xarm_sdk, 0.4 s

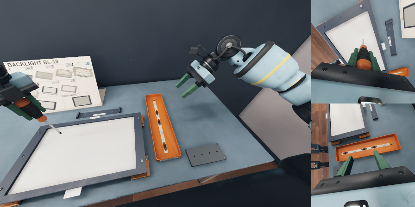R 521 -190 215, 1 65 -76, 100 0 1, 62. L 479 349 223, 0 -1 -100, 81 -58 0, 29. Base. Head -10 45. Camera 182 -15 492, 70 -13 -70, -18 -98 0
right.set_servo_cartesian([521.0, -190.0, 214.8, 179.4, -40.2, 90.3])
right.set_gripper_position(476)
left.set_servo_cartesian([479.4, 349.1, 223.0, 179.8, 0.3, 54.4])
left.set_gripper_position(224)
base.move(0.0, 0.0, 0.0)
head.move(-10.2, 44.7)

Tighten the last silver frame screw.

right.set_servo_cartesian([521.1, -189.9, 214.8, 179.5, -40.3, 90.4])
left.set_servo_cartesian([505.8, 403.9, 223.6, 179.6, 0.2, 100.8])
left.set_gripper_position(3)
base.move(-0.1, 0.1, 0.0)
